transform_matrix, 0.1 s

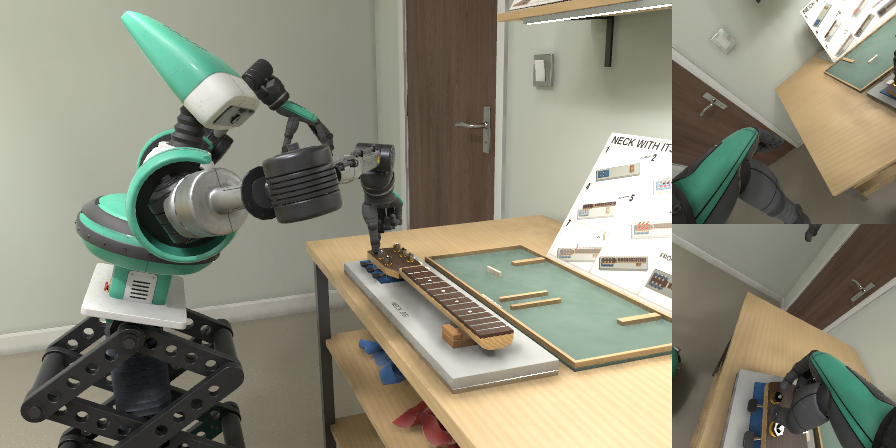R 471 -94 71, 1 -1 -100, 40 91 -1, 12, tips 15 27 125, 15 66 126, 7 44 74, -10 40 66, -22 39 60. L 403 230 224, 0 0 -100, -100 0 0, 96, tips 15 12 123, 21 -106 124, 4 -106 125, -13 -107 122, -28 -104 102. Base. Camera 88 -1277 432, 24 94 -25, 97 -26 -5
right matrix: -0.914 0.405 0.008 0.471 0.405 0.914 -0.011 -0.094 -0.012 -0.007 -1.000 0.071; gripper: 0.012; thumb: 0.015 0.027 0.125; index: 0.015 0.066 0.126; middle: 0.007 0.044 0.074; ring: -0.010 0.040 0.066; little: -0.022 0.039 0.060
left matrix: 0.002 -1.000 0.001 0.403 -1.000 -0.002 0.003 0.230 -0.003 -0.001 -1.000 0.224; gripper: 0.096; thumb: 0.015 0.012 0.123; index: 0.021 -0.106 0.124; middle: 0.004 -0.106 0.125; ring: -0.013 -0.107 0.122; little: -0.028 -0.104 0.102
base: 0.000 0.000 0.000

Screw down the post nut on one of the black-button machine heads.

right matrix: -0.997 -0.078 0.000 0.471 -0.078 0.997 -0.005 -0.093 0.000 -0.005 -1.000 0.070; index: 0.015 0.065 0.125; ring: -0.010 0.040 0.065
left matrix: 0.002 -1.000 0.000 0.403 -1.000 -0.002 0.003 0.230 -0.003 0.000 -1.000 0.224
